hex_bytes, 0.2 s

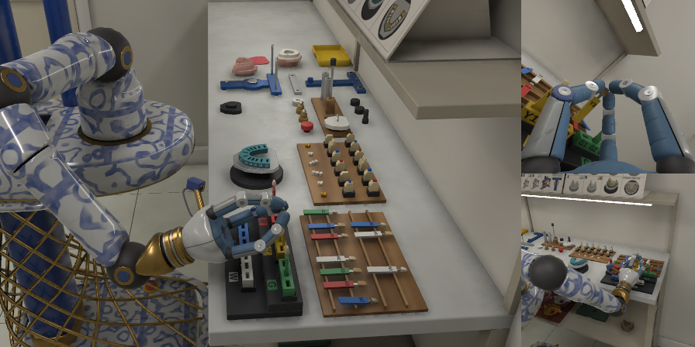R 28 472 679, 91 -40 3, -12 -36 -92, 8, tips 0 -14 146, 9 5 145, -11 7 146. Base. Camera 596, 0 52 86, 100 0 0

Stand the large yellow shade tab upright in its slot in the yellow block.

7E67F87F47EA7DC84FF4D800800800800800800800800800800800800
